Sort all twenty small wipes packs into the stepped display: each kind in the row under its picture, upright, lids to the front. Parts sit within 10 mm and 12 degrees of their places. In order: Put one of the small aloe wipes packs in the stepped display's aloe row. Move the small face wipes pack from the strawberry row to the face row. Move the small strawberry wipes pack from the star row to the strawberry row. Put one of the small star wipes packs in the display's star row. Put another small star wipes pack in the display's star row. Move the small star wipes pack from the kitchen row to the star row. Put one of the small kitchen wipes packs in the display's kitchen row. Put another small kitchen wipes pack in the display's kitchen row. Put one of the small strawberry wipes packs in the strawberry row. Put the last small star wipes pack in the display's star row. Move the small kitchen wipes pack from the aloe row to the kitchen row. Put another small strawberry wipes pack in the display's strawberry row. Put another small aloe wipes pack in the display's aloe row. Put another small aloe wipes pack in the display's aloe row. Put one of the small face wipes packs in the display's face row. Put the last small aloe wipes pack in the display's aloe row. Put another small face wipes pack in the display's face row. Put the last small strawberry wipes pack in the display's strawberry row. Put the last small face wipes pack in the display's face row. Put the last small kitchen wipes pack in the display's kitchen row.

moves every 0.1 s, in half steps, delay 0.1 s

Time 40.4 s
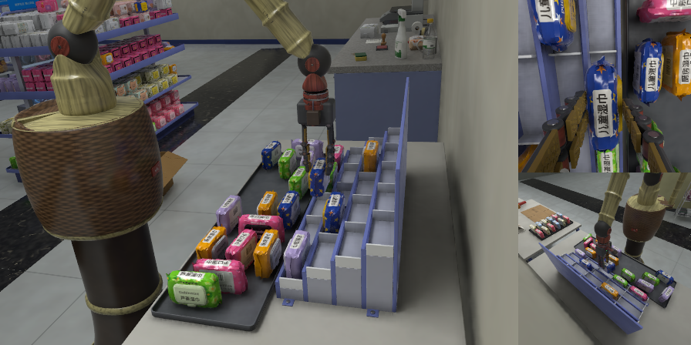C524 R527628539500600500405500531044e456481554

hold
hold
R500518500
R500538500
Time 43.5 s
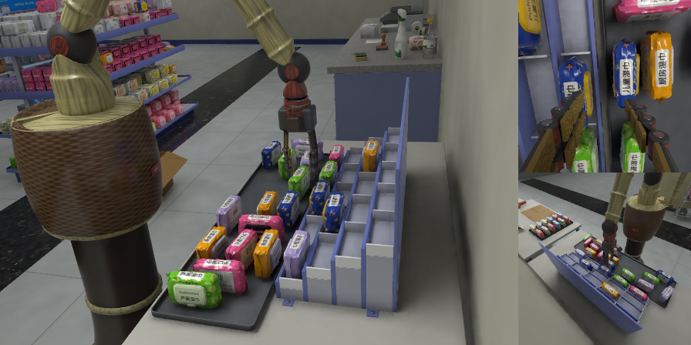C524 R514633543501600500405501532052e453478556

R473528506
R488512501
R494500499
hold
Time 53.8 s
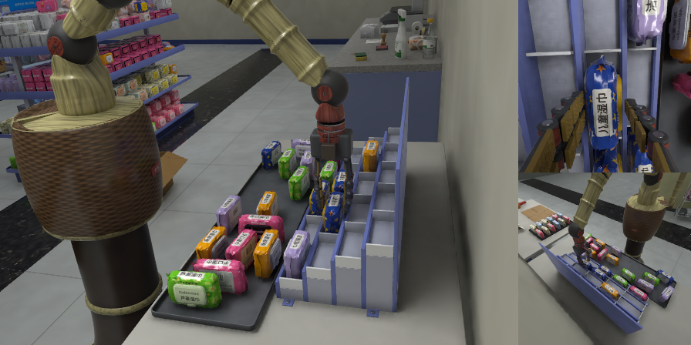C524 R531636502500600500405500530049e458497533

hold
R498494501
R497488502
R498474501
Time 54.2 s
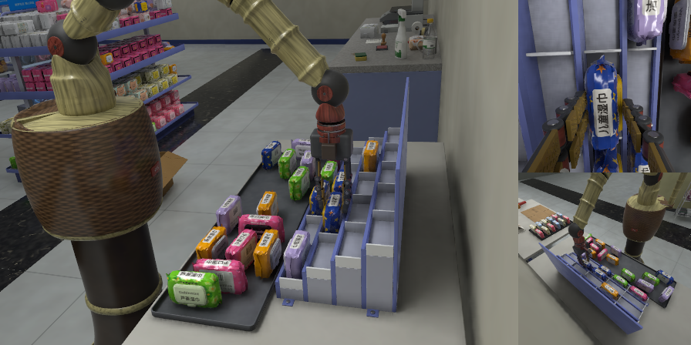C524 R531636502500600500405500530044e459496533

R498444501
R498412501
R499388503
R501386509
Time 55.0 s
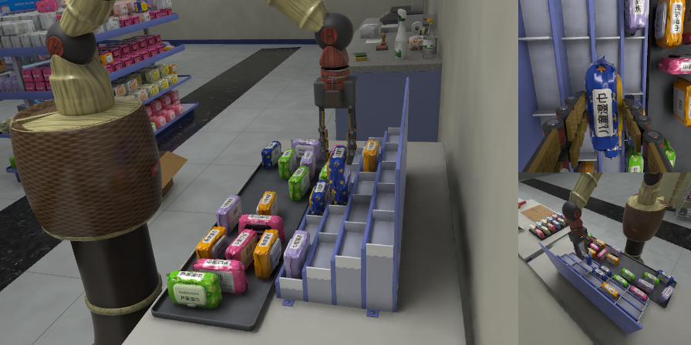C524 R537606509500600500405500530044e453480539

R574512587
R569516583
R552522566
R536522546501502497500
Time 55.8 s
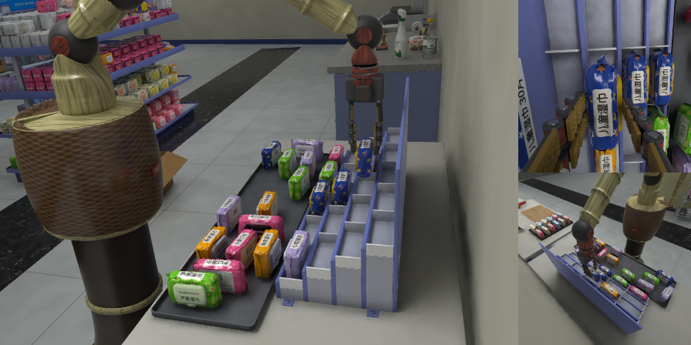C524 R557612531500600500405500531044e465493551

hold
hold
R499496498
R498496497
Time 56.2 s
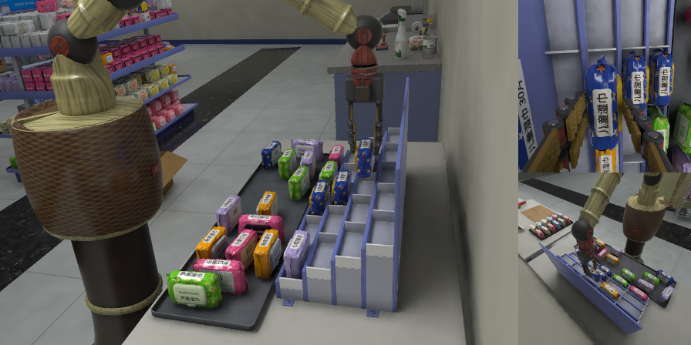C524 R556612531500600500405500531044e465493551

hold
hold
hold
R497514499
R497534499
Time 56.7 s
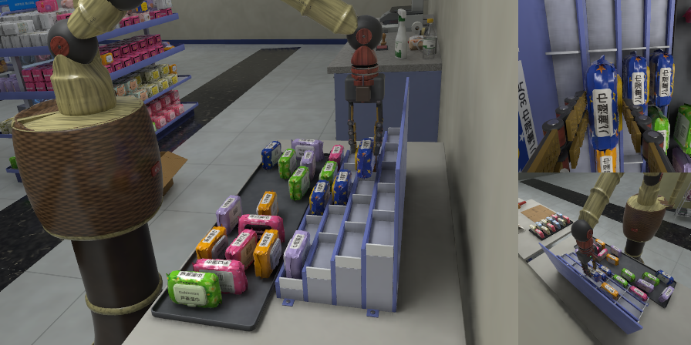C524 R557612530500600500405500531044e465493551

R496550498
R499548498
R497542499
R496532501
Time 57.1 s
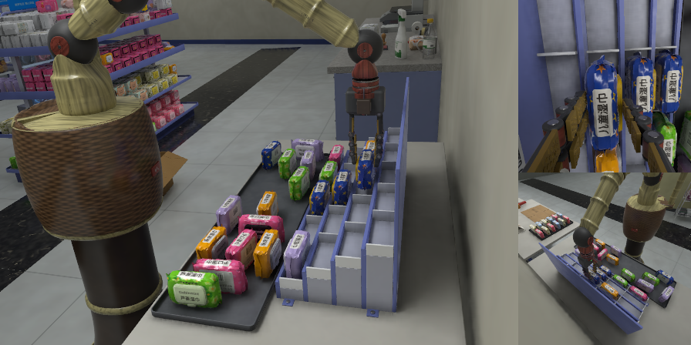C524 R557623530500600500405500531044e468500550

R496516501
hold
hold
hold
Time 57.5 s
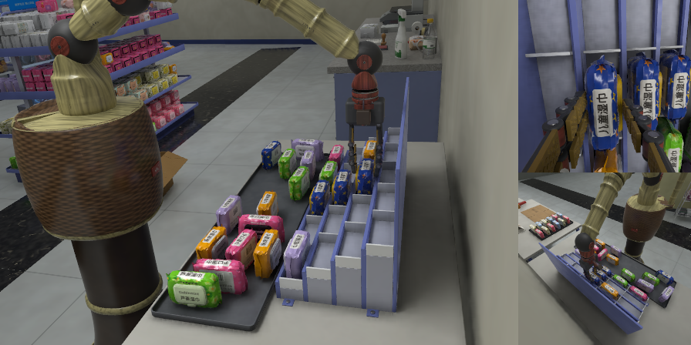C524 R557627530500600500405500531044e468502550

hold
R497496499500500500508
hold
hold
hold
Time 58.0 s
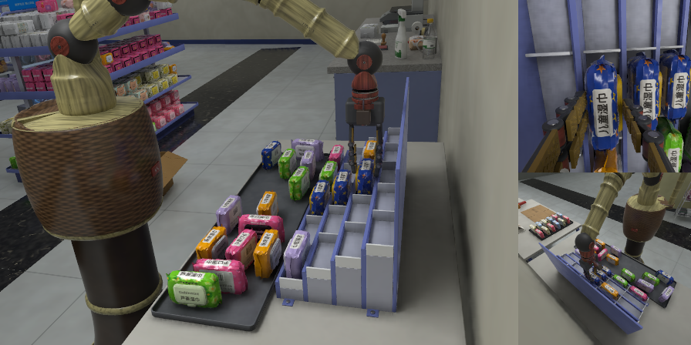C524 R557627530500600500405500531045e468502550

hold
hold
R497484499
R497462499
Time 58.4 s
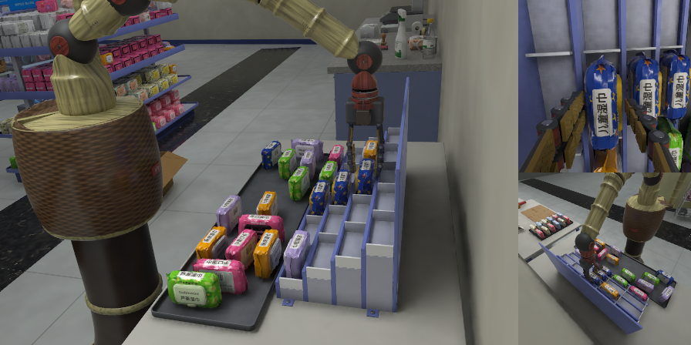C524 R557627530500600500405500531052e468502550

R496432498
R490410500
R469416504
R433450512500498500500
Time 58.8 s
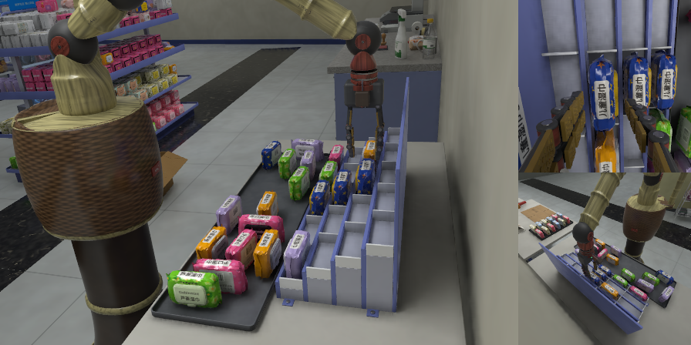C524 R556613530501600500405501531052e465494551

R406496516
R399526516501498502500
R400544517499498503500
R402550516
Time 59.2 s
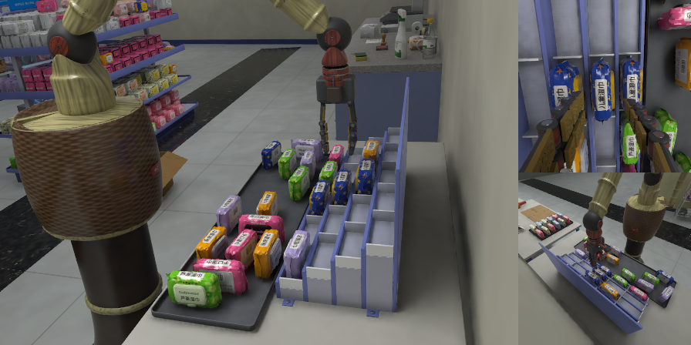C524 R537613533501600500404501529052e456480552

R403550518501498502500
R400550517501496502500
R400550517
R399550516500498500500
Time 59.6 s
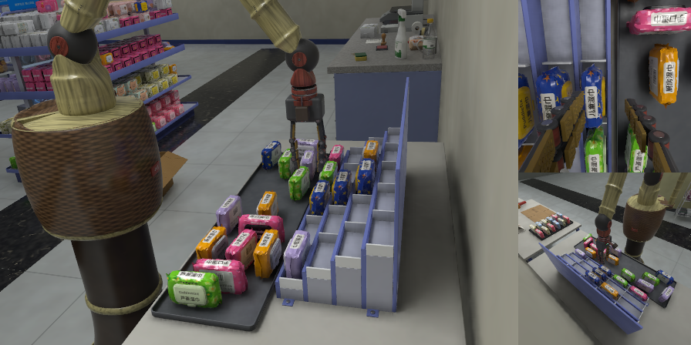C524 R518625537500600500404500527052e451475553

R402548516500498500500
R402548516
R413544514
R427536511501498502500
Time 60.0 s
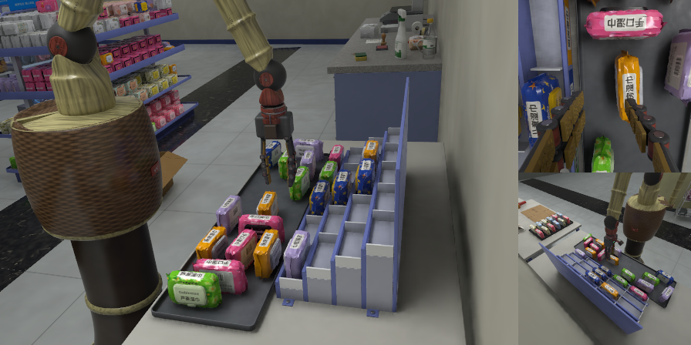C524 R496637541501600500404501526052e447475553

R454522507
R478508503
hold
hold
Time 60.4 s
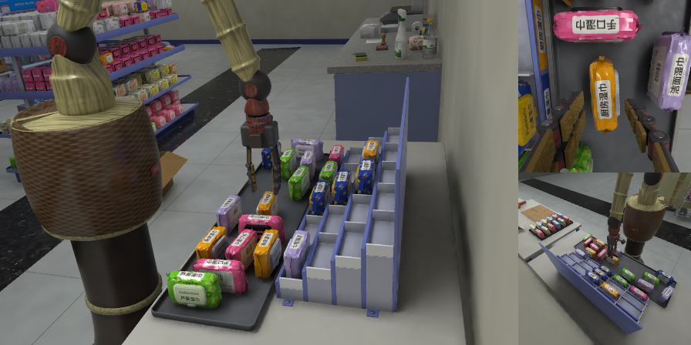C524 R490640542500600500403500525052e447475553

R497514499500496500500
R496530501500494500500
R496540501
R497538499499498498500
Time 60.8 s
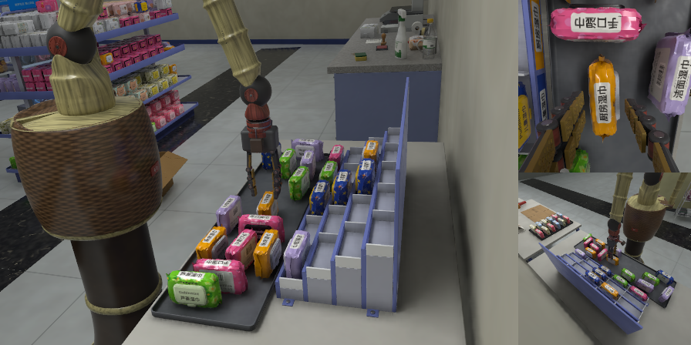C524 R490645542500600500403500523052e449480552

R497534499
R497524499
R499510498
R497500499
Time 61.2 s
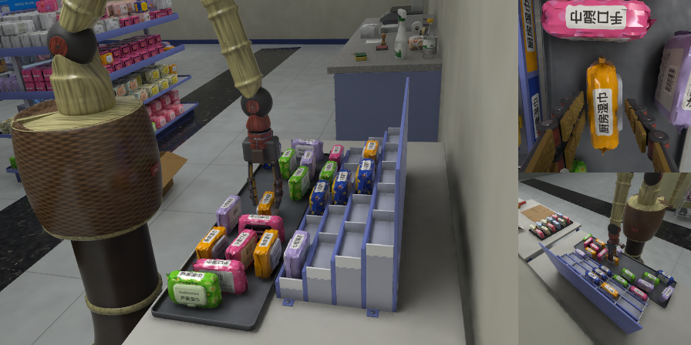C524 R490651542500600500403500522052e452484551

hold
hold
R497498499500500500489
hold
hold
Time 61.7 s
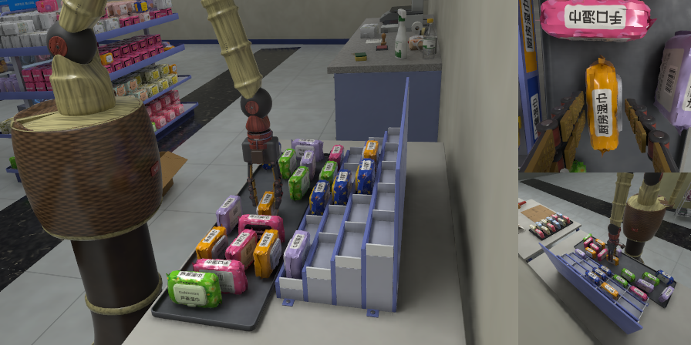C524 R489651542500600500403500522052e452484551

hold
hold
hold
R497494499
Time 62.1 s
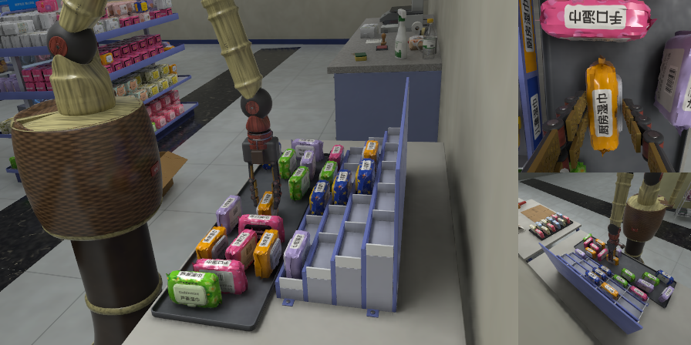C524 R489651542500600500403500522044e452484551

R497488499
R500474500
R500448500
R499420498
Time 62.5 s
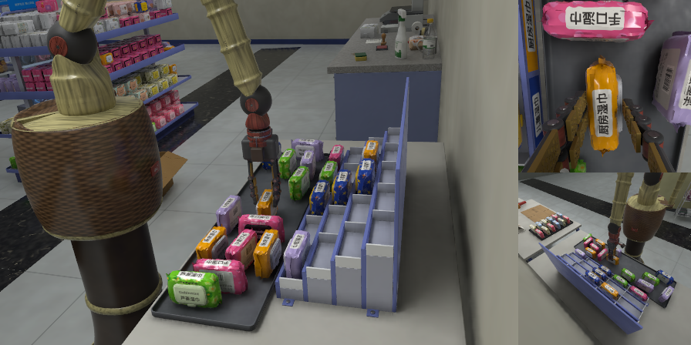C524 R490648542500600500403500522044e451483552

R499398496
R507392488
R522398468501502502500
R537412448501504502500
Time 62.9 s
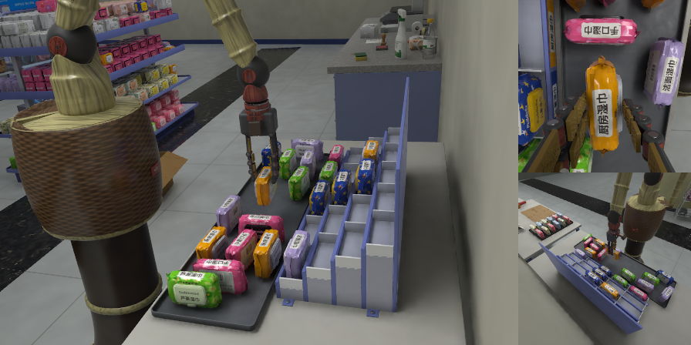C524 R491629540501600499403501522044e442469554

R550428432501506502500
R558442422500506500500
R558448419500506500500
R557454417
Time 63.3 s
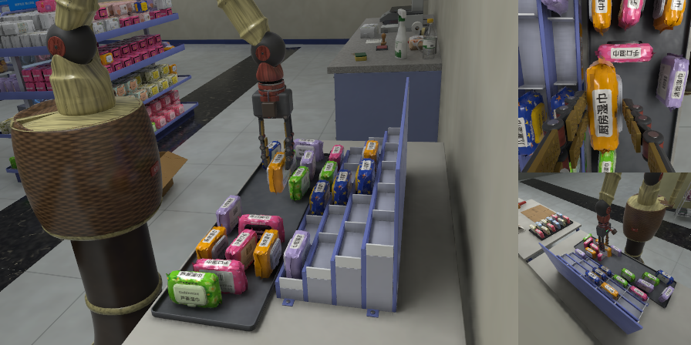C524 R501615526500600500404500526044e439464549

R557474417499504498500
R555504421499506498500
R543546442
R526578463
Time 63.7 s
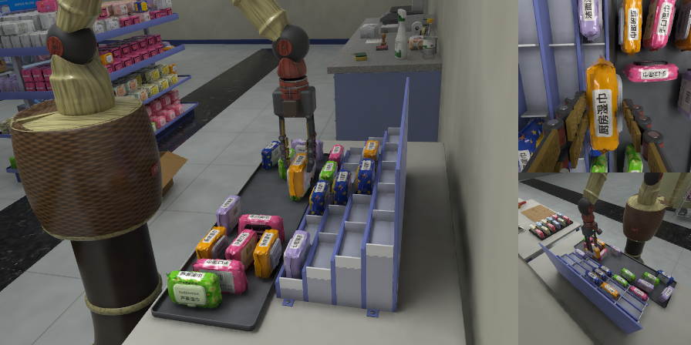C524 R513613509500600501405500530044e443469541

R511584485
R504564495499502498500
R498532504
hold
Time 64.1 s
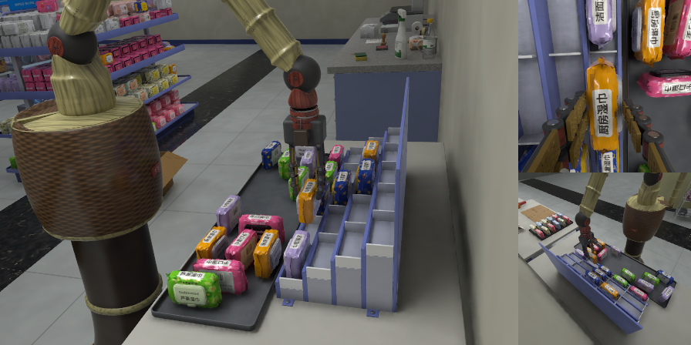C524 R517628505500600501405500531044e450482536

hold
hold
R498498501
hold
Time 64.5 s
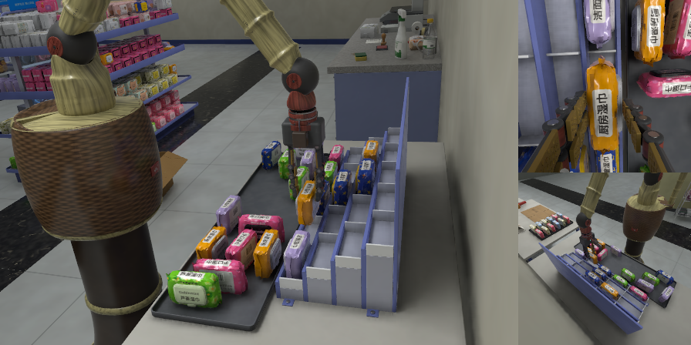C524 R516629506500600500405500531044e450482536

hold
R499496503
Re514502500
hold
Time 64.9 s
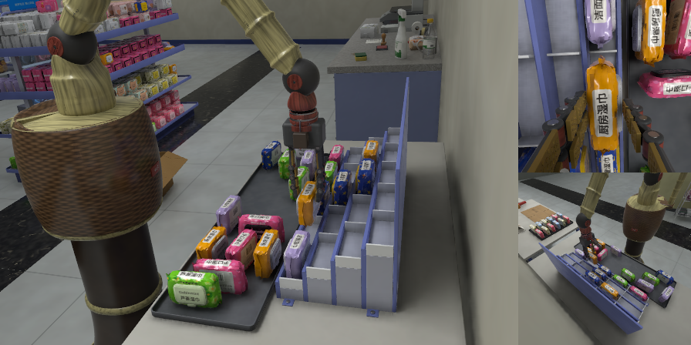C524 R516629506500600500405500531044e450483536

hold
hold
R497516502
R497536502
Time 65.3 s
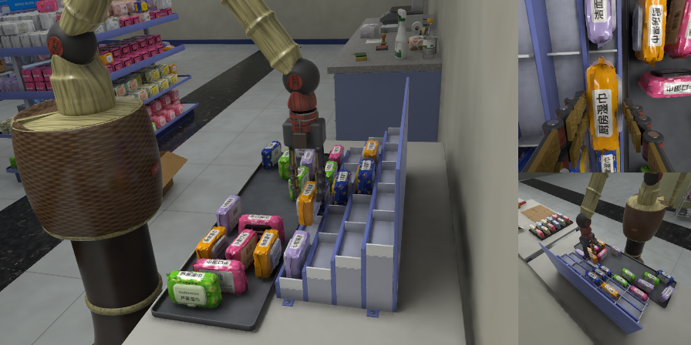C524 R517629506500600500405500531044e451482535

R497554502
R500552500
R497548502
R498536501
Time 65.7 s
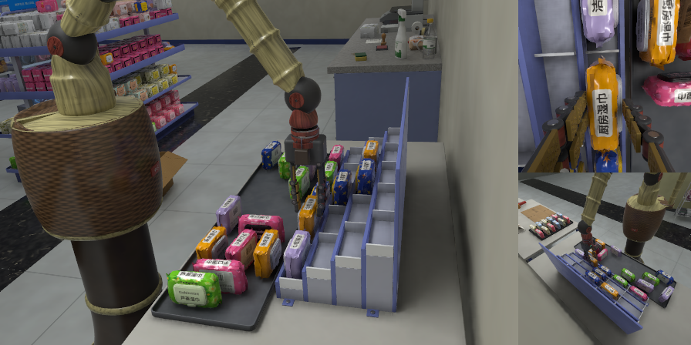C524 R516641506500600501405500531044e454490534

R498516501
hold
R497496502
hold
